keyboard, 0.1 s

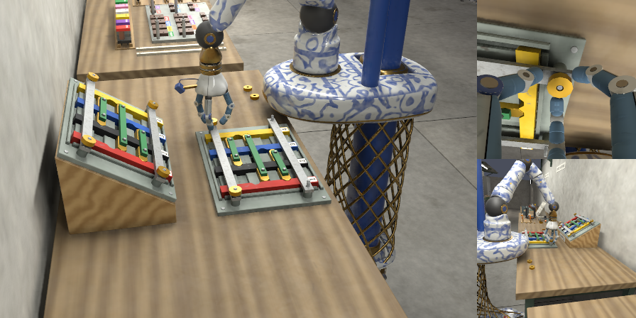R -73 729 1456, 1 100 -2, 18 1 98, 39, tips 0 -26 146, 24 15 146, -24 14 146. Base. Camera 784, 0 51 86, 100 0 0

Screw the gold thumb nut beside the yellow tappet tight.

> d1 q12
